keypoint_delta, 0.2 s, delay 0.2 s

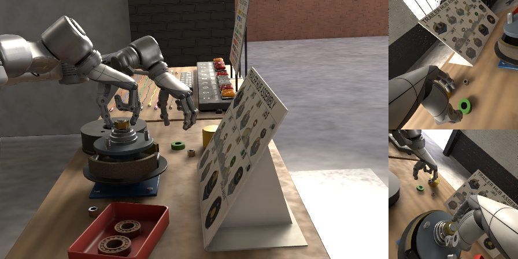R -188 320 1111, 0 100 -1, 96 1 29, 23, tips 14 23 134, 16 78 135, 7 47 75, -11 44 66. L -69 407 1359, 0 100 0, -87 0 49, 54, tips 13 -16 134, 25 -86 136, 6 -86 136, -11 -43 72. Base. Camera 487, -1 30 95, 100 4 0

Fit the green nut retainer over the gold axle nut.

R501499498527500480473500526t501504500i500498500m500500505r500500505 L500501501501499499501499499t500500500i500500500m500501500r501500500 B500500500
